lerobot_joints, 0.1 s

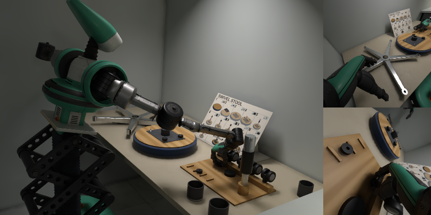R joints 72 38 -48 25 103 -84 -133, 613 -390 26, 30 8 -95, -19 98 2, 20, tips 14 29 124, 24 65 127, 7 62 124, -10 40 59, -21 40 53. L joints 79 110 -79 88 147 -68 -45, 370 525 229, -14 -46 -87, -96 29 0, 96, tips 15 12 123, 21 -106 124, 4 -106 125, -12 -107 122, -28 -104 102. Torso joints 142. Base. Camera -478 -1505 761, 52 80 -29, 84 -53 5
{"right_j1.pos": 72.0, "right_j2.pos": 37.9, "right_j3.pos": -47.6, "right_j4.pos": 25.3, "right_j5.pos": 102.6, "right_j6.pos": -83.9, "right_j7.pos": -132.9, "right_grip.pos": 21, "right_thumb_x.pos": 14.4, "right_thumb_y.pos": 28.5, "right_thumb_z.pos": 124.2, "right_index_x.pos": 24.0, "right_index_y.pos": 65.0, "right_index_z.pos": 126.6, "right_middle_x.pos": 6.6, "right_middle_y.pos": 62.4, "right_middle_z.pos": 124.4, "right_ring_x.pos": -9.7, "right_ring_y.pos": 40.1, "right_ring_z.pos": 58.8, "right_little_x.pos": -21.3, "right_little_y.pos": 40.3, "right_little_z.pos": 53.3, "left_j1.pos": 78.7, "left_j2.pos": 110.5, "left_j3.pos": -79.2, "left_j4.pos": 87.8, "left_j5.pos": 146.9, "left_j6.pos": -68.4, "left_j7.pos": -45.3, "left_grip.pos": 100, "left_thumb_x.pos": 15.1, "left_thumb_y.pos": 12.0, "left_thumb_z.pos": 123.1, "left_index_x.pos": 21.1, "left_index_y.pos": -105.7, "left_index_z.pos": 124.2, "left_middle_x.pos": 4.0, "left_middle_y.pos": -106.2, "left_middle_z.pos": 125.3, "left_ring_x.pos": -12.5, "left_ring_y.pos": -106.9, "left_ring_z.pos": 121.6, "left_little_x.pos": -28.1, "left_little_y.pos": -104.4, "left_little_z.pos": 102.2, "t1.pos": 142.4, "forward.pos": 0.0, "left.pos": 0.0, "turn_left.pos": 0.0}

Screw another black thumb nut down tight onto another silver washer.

{"right_j1.pos": 70.0, "right_j2.pos": 40.7, "right_j3.pos": -47.1, "right_j4.pos": 31.8, "right_j5.pos": 102.6, "right_j6.pos": -83.2, "right_j7.pos": -129.7, "right_grip.pos": 5, "right_thumb_x.pos": 15.9, "right_thumb_y.pos": 44.5, "right_thumb_z.pos": 119.9, "right_index_x.pos": 22.1, "right_index_y.pos": 51.1, "right_index_z.pos": 122.7, "right_middle_x.pos": 5.6, "right_middle_y.pos": 56.7, "right_middle_z.pos": 121.9, "right_ring_x.pos": -9.7, "right_ring_y.pos": 41.2, "right_ring_z.pos": 57.4, "right_little_x.pos": -21.2, "right_little_y.pos": 41.2, "right_little_z.pos": 51.8, "left_j1.pos": 78.7, "left_j2.pos": 110.6, "left_j3.pos": -79.1, "left_j4.pos": 87.9, "left_j5.pos": 146.9, "left_j6.pos": -68.4, "left_j7.pos": -45.2, "left_grip.pos": 100, "left_thumb_x.pos": 15.1, "left_thumb_y.pos": 12.0, "left_thumb_z.pos": 123.1, "left_index_x.pos": 21.1, "left_index_y.pos": -105.7, "left_index_z.pos": 124.2, "left_middle_x.pos": 4.0, "left_middle_y.pos": -106.2, "left_middle_z.pos": 125.3, "left_ring_x.pos": -12.5, "left_ring_y.pos": -106.9, "left_ring_z.pos": 121.6, "left_little_x.pos": -28.1, "left_little_y.pos": -104.4, "left_little_z.pos": 102.2, "t1.pos": 142.0, "forward.pos": 0.0, "left.pos": 0.0, "turn_left.pos": 0.0}
